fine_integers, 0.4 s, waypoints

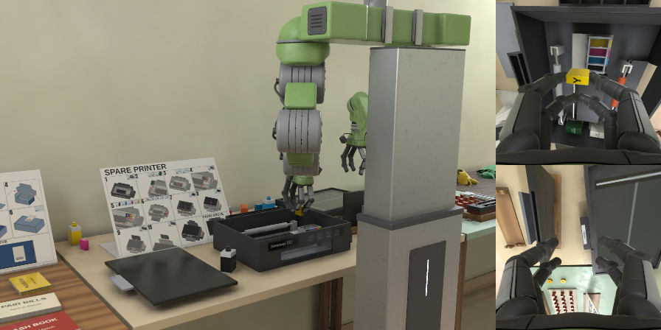R 466 -408 199, 0 0 -100, 100 0 0, 59, tips 18 -37 146, 18 37 146, -18 36 146, -18 -37 147. L 364 -22 125, 15 2 -99, -99 -1 -15, 27, tips 18 21 146, 18 -22 147, -18 -7 142, -18 6 142. Base. Camera -961 1073 567, 81 -56 -17, -56 -83 0
46593,-40820,19879,22204,22206,-16,5858,1842,-3710,14638,1842,3748,14614,-1842,3644,14600,-1842,-3735,14661,36357,-2239,12526,-21547,21204,-1443,2671,1848,2087,14647,1842,-2184,14666,-1842,-677,14202,-1842,569,14159,0,0,0

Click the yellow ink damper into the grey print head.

46602,-40846,19862,22199,22201,-17,5902,1842,-3698,14641,1842,3782,14618,-1842,3678,14603,-1842,-3769,14664,33508,-6555,9902,-21509,21392,-1482,1197,1848,655,14108,1842,9,13873,-1842,-290,13994,-1842,122,13968,-13,-24,-3
